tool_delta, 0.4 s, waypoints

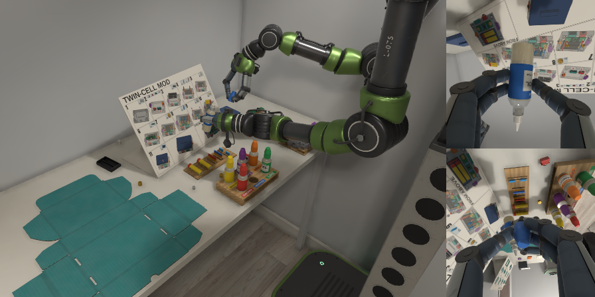R 48 489 1039, -29 89 -36, 74 -3 -67, 12, tips 0 -15 144, 12 13 146, -12 15 146. L -29 547 985, -50 33 80, -86 -24 -45, 25, tips 0 21 145, 12 -21 146, -12 -21 147. Base. Camera 1545, 2 57 82, 100 -3 0

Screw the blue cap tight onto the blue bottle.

R424495502516541440488t500517493i500484493m500484493 L500500500500500500485t500485495i500513495m500515495 B500500500
